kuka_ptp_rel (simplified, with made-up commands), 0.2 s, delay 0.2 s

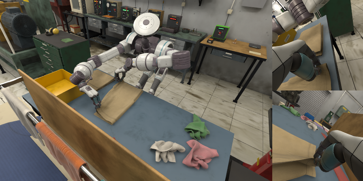R joints 110 20 -62 66 107 -62 -51, 907 89 74, 5 35 -94, 10 93 35, 0, tips 23 53 151, 30 70 154, 6 66 152. L joints -29 142 63 138 71 -37 39, 496 -45 41, -1 0 -100, -35 94 0, 0, tips 22 -54 151, 30 -70 154, 6 -66 153. Torso joints 268. Base. Camera 1371 751 825, -65 -45 -61, -60 80 5

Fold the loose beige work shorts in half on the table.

R: PTP_REL {A1 2.04, A2 -0.90, A3 -2.28, A4 -0.57, A5 -2.61, A6 -1.64, A7 3.45}
L: PTP_REL {A1 -0.04, A2 0.07, A3 -0.01, A4 -0.05, A5 -0.05, A6 0.02, A7 0.05}
